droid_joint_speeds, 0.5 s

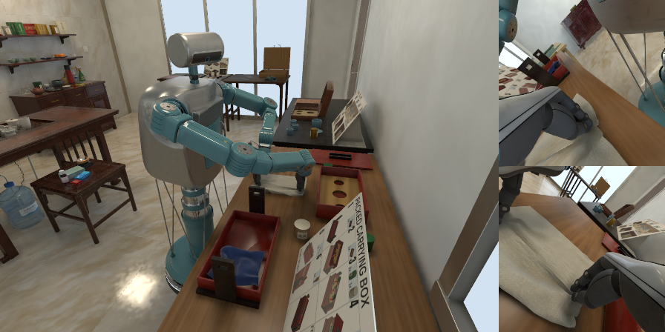R joints 76 10 -87 57 102 -51 -55, 540 21 15, 0 0 -100, 2 100 0, 0, tips 14 38 125, 24 46 124, 5 50 126. L joints 72 36 -99 116 66 -42 -11, 338 25 14, 0 0 -100, 2 100 0, 0, tips 13 -44 124, 23 -46 124, 5 -48 124. Torso joints 278. Base. Camera 592 -1000 664, -24 85 -47, 96 26 -3

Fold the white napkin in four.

[0.08, 0.06, 0.01, 0.15, -0.03, -0.05, 0.14, 1.00, 0.000, 0.000, 0.000, 0.000, 0.000, 0.000, 0.000, 0.000, 0.000, 0.08, 0.03, 0.06, 0.12, 0.05, -0.09, 0.07, 0.99, 0.000, 0.000, 0.000, 0.000, 0.000, 0.000, 0.000, 0.000, 0.000, 0.000, 0.000, 0.000, 0.000]
